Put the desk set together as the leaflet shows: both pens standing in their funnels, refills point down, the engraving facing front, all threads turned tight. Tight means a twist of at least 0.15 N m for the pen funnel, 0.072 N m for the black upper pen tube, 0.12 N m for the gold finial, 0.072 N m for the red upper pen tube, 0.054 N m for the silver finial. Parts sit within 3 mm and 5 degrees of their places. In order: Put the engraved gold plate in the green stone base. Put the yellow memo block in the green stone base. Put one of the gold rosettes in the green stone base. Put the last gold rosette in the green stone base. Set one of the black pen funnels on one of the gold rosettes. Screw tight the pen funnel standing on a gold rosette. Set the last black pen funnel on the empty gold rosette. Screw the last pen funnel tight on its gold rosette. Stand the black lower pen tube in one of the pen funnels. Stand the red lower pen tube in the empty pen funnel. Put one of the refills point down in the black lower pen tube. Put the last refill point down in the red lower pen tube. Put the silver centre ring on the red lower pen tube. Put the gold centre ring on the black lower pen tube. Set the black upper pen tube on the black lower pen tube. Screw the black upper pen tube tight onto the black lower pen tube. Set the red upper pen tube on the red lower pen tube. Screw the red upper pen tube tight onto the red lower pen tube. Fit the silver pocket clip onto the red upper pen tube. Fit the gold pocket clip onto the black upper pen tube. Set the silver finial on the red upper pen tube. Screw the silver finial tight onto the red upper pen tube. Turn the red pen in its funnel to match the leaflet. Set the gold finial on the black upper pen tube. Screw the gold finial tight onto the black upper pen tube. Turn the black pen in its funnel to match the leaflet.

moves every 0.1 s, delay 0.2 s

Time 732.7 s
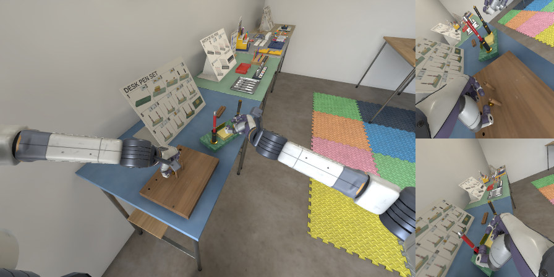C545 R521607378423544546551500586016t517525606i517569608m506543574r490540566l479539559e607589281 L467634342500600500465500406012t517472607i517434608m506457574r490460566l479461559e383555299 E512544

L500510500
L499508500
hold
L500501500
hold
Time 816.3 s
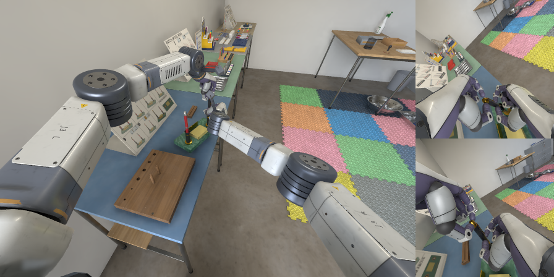C545 R501615417443544569577500563001t515536606i518558610m506545563r490543556l478542551e555584301 L501602417500600498457498410008t518469607i518437608m506457574r490460566l479461559e446549328 E512544

L500500500500455501500
L500501500500454501500
L500500500500457502500
L501501499500474501500
hold
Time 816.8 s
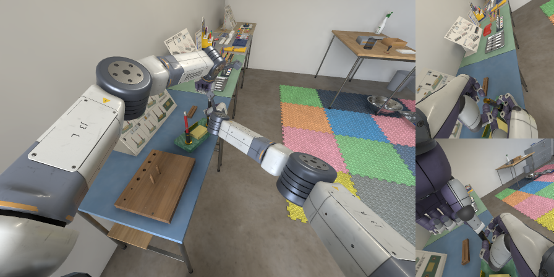C545 R501615417443544569577500563001t515536606i518558610m506545563r490543556l478542551e555584301 L500601417500600498540498409008t518470606i518436608m506457574r490460566l479461560e464545326 E512544

L499501501499498500500
hold
Rt506527480i507471473
hold
L500501500
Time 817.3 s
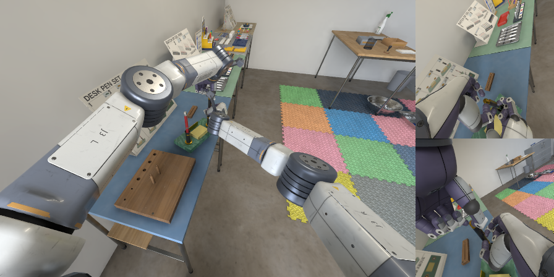C545 R501615417443544569577500563001t515536606i518558610m506545563r490543556l478542551e555584301 L501601417500600498548498412008t518470606i518436608m506457574r490460566l479461560e468547325 E512544

hold
L501501501500500501500t500495500i501506500
L502501502500500502500
L503502501500500503500
Lt500502500i500506499
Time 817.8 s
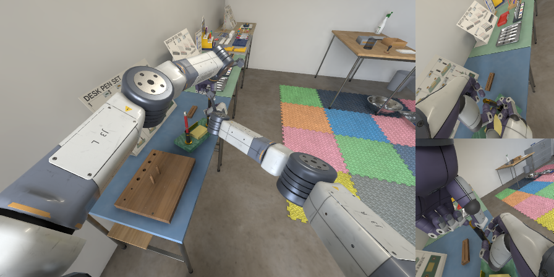C545 R501615417443544569577500563001t515536606i519558610m506545563r490543556l478542551e555584301 L501602417499600497548498412004t518467606i518440608m506457574r490460566l479461560e470548325 E512544

Rt506527481 Li500501499
Lt501491495i502511494m500500499r500500499l500500499
Lt503479488i505519486m500500497r500500497l500500497
Lt504473482i506524480l501500497
Lt504476483i506523481m500500497r500500497
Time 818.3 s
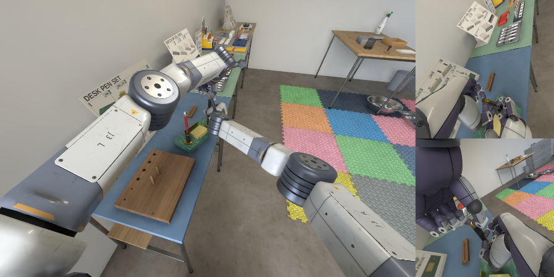C545 R501615417443544569577500563001t515536606i519558610m506545563r490543556l478542551e555584301 L501602417497600498548499412001t518466606i519443608m506457573r490460565l479461559e472549324 E512544

L500501501t503478486i505522484m500500497r500500497l501499497
Lt502482489i504519487m500500497
L500501501500505500500t501487492i503516490m500500497r500500497
Rt507527482i507471472 L500501502500514499500t502485491i504517489m500500497r500500497l500500498
L500501502499520499500t502482488i504519486m500500497l500500498
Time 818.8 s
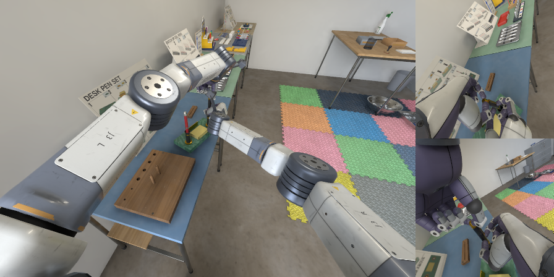C545 R501615417443544569577500563001t515536606i519558610m506545563r490543556l478542551e555584301 L501602417497600498546499411001t518465606i519443608m506457568r490460560l479460554e470548325 E512544

L501501501499523499500t501484491i503516489m500500497r500499497l500500498
L502501501499523499500t501487493i503514491m500500497l500499498
Rt505529479i507472474 L501501501499523499500m500499498
L500501501500523499500r499499499
Rt504530477i507473476 L500501501500523499500t502486492i503515490m500498499l500499499
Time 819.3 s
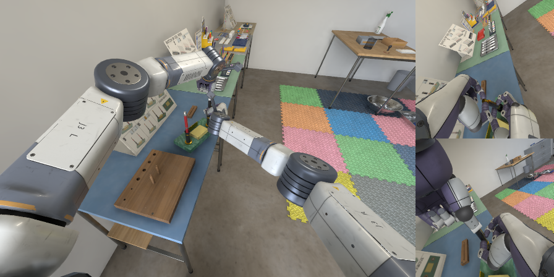C545 R502615417443544569577501563002t518534608i519557607m506545563r490543556l478542551e555584301 L501602417497600497507498400001t517466606i519443608m506456563r491459557l479459551e455545327 E512544

L500501501499518499500r499498499e490502501
hold
L501501500500502500500t501483490i504518488
Lt501480487i504520485
Ri507473477 Lt502477485i505522483
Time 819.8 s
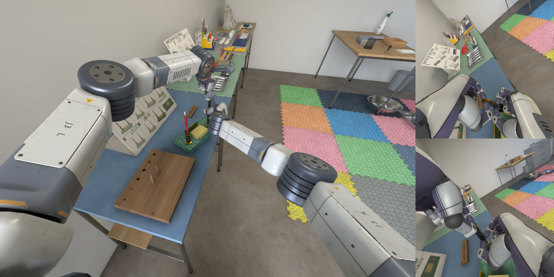C545 R502615417443544569578501563002t518534609i519557607m506545563r490543556l478542551e555584301 L501602417497600498482497402002t519466606i519443608m506454562r490457556l478458551e450545327 E512544

L500501501500505500500t502474481i506525479
L501501501499515500500t503473480i507526477
L501501500499521499500
L501501500499523499500t502473480i507526477
L501501500499523499500
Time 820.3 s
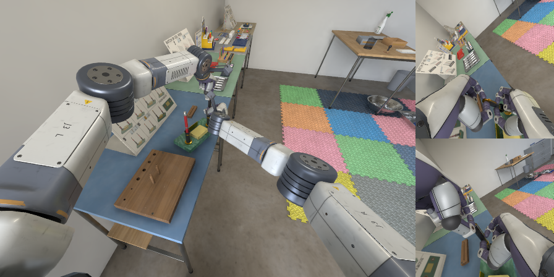C545 R502615417443544569578501563002t518535609i519557607m506545563r490543556l478542551e555584301 L501602417497600498468497405002t520465606i518443608m506454562r490457556l478458550e449546328 E512544

L502501500499524499500
L502502500500519499500
Rt503530475i506473478
hold
hold
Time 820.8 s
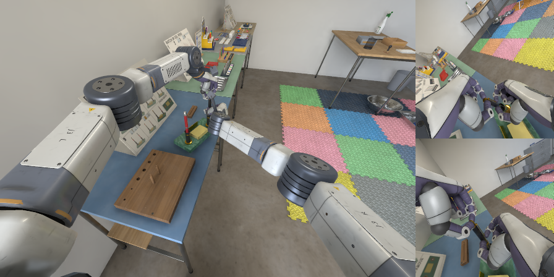C545 R502615417443544570578501563002t519534609i519557607m506545563r490543556l478542551e555584301 L501602418498600498435497424001t523465606i518443608m506454562r490457556l478458550e450553328 E512544

L500501501
hold
Ri506474479 Lt498474480i507526476
hold
Lt499476484i506525479
Lt498488493i503513492
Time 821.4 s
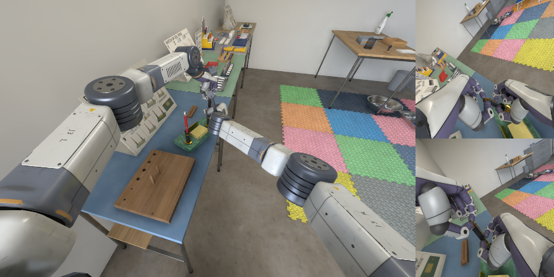C545 R502615417443544570578501563002t519534609i519557607m506545563r490543556l478542551e555584301 L501602418498600498435497424001t523465606i518443608m506454562r490457556l478458550e450553328 E512544

Lt500501500i500499500
L501501500t500503500i500497500
Lt500505501i499495500
Lt498508500i499491500m500501504r500501502l500501501
Lt496507500m500502507r500502506l501502505
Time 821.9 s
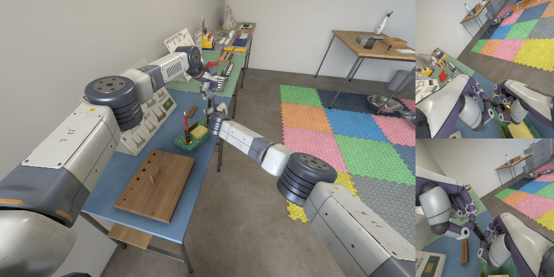C545 R501615417443544569577501563001t518535609i519557607m506545563r490543556l478542551e555584301 L501602418498600498435497424003t523466606i518443608m506454562r490457556l478458550e450553328 E512544

Lt496503499i500496499m500502507r500501505l500502504
Lt497499500m500501507r500501503l501501506
Lm500500505r500502504
Lt499499500l501500504
Lm500500502l500500502
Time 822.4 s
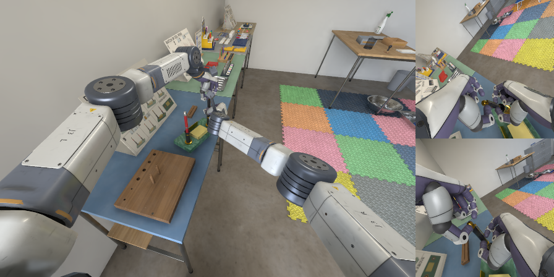C545 R501615417443544569577501563001t518535609i519557607m506545563r490543556l478542551e555584301 L501602418498600498435497424012t518473606i518435608m506457571r490459561l478461556e450553328 E512544

Rt504530474 Lm500500501r500500502
Lt500498500i500502500r500499502l500500501
Lt500497499i500503499r500499501
L501501500t500499500i500501500r500499501
L501501500500499500500t500496499i501504499r500499500l501500500
Lt500491497i501508497m500500497r500500497l501500498
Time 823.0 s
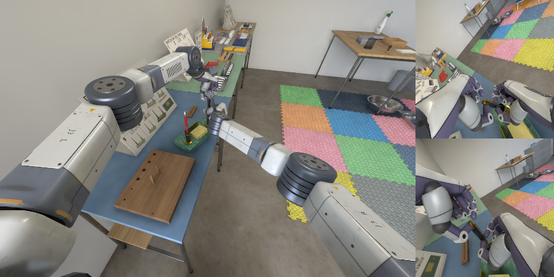C545 R501615417443544569577500563001t518535609i519557608m506545563r490543556l478542551e555584301 L501602418498600498435497424009t518470606i518436607m506457574r490460566l478461560e450553328 E512544

Ri506473480 Lt501488495i502511495r500500497
L500500500500499500500t499502501i499497501m500500501r500500501l500501500
L500500500500488501500m500500502r500500502
L500500501500474501500t499505502i499493503l500500502
L499500501501466501500t500503501i500497501m500500501r500500501
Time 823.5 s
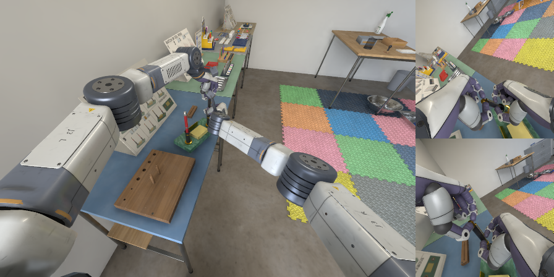C545 R501615417443544569577500563001t518535609i519557608m506545563r490543556l478542551e555584301 L502602417497600498442497419005t518468606i518439607m506457573r490460565l479461559e449552328 E512544

L499500500501461501500t500501500
L500500499501457501500i500501500e522483497
L501500499501455501500t500499500
L500500500501455501500
L500500500501464501500
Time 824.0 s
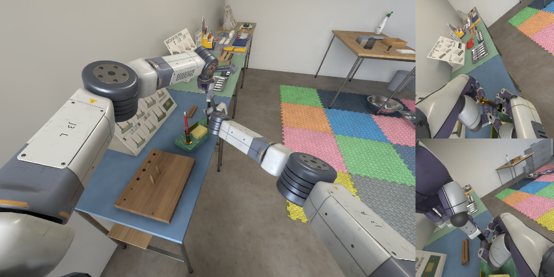C545 R501615417443544569577500563001t518535609i519557608m506545563r490543556l478542551e555584301 L501602417498600498511498401009t517470607i518436608m506457574r490460566l479461560e456544327 E512544

L500501500500482501500
L500501499
Rt504529473i506473479
L500500500500500500500
hold
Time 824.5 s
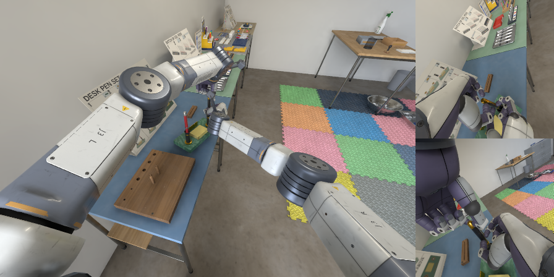C545 R501615417443544569577500563001t518535609i519557608m506545563r490543556l478542551e555584301 L501602417498600498542499409008t517470607i518436608m506457574r490460566l479461560e468548325 E512544

hold
hold
hold
Rt503526480i505477484
Rt501511493i502490495
Rt500499500i500501500
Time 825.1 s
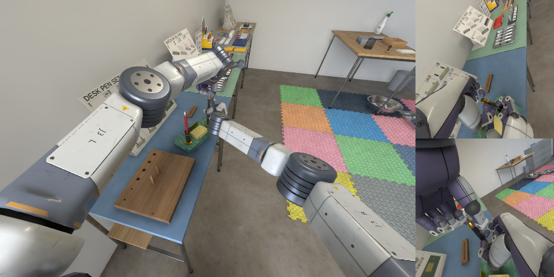C545 R501615417443544569577500563001t518535608i519557608m506545563r490543556l478542551e555584301 L501602417498600498542499409008t517470607i518436608m506457574r490460566l479461560e468548325 E512544

Rt500497500i499503500
Rt500495500i499505500
Rt499487499i498514500m500499505r500500503l500499501
Ri499510499m500499506r500499504l501498505
Rt499494499i499506499m500500506r500498507l501498504
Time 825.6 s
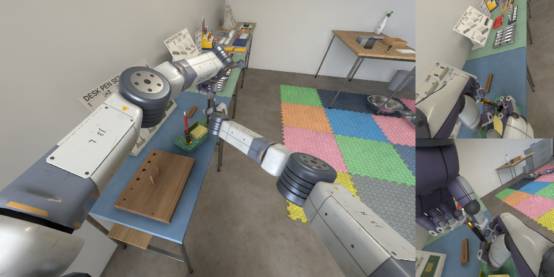C545 R501615417443544569577500563007t518532608i518561609m506545563r490543556l478542551e555584301 L501602417498600498542499409008t517470607i518436608m506457574r490460566l479461560e468548325 E512544

Rt500501499m500500506r500499504l501499506
R501499499m500499505r500500503
R502498498m500499504r500500502l500499504
R502499498l500500502
Rm500500501r500500502
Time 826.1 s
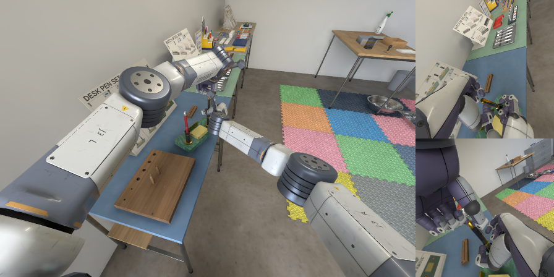C545 R502615417443544569577500563017t517525607i517569608m506543573r490542563l479539558e556584301 L501602417498600498542499409008t517470607i518436608m506457574r490460566l479461560e468548325 E512544

Rr500499501
R500500500r500499501
Rr500499501
R503498497
R505496494
R507495492
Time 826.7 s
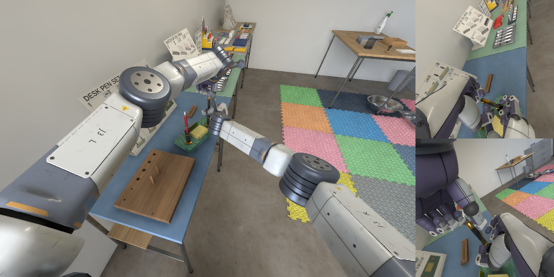C545 R502614416443544569577500563016t517525607i517569608m506543574r490540565l478539559e558585301 L501602417498600498542499409008t517470607i518436608m506457574r490460566l479461560e468548325 E512544

R507495492
R504497495
hold
hold
hold
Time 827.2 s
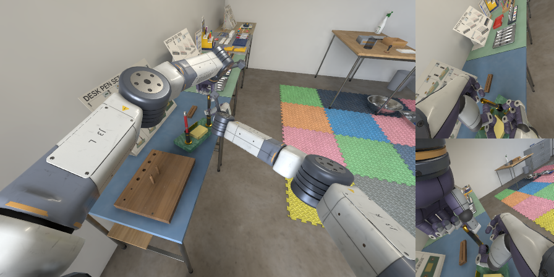C545 R505613413443544569577500563016t517525607i517569608m506543574r490540566l478539559e564585300 L501602417498600498542499409008t517470607i518436608m506457574r490460566l479461560e467548325 E512544

hold
R495503505
R491506510501499500500
R489507512
R492506510
R496503505
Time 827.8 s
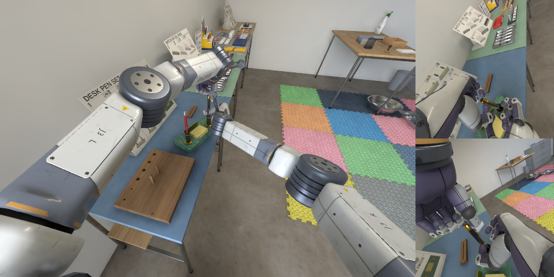C545 R503614415442544569577500564016t517525607i517569608m506543574r490540566l478539559e559585300 L501602417498600498542499409008t517470607i518436608m506457574r490460566l479461560e467548325 E512544

hold
hold
R500500500t500505500i500495500
hold
Ri500495500
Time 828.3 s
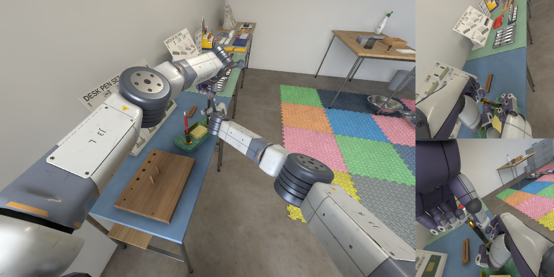C545 R501615418442543569577500564016t517525607i517569608m506543574r490540566l478539559e554585301 L501602417498600498542499409008t517470607i518436608m506457574r490460566l479461560e467548325 E512544

Ri500495500
Rt500501500i500495500
Rt500501500i501495500
Rt500503500i501495500
Rt500504500i501495500
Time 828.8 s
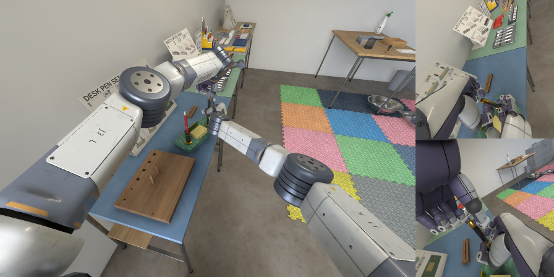C545 R501615418442544569577500564007t517530607i518561608m506543574r490540566l478539559e554585301 L501602417498600498542499409008t517470607i518436608m506457574r490460566l479461560e468548325 E512544

Ri500495500
Rt500499499i500499499
Rt501502497i501497497m500500499
Rt501506496i501494496m500500497r500500497l501500498
Rt501509496i501492496
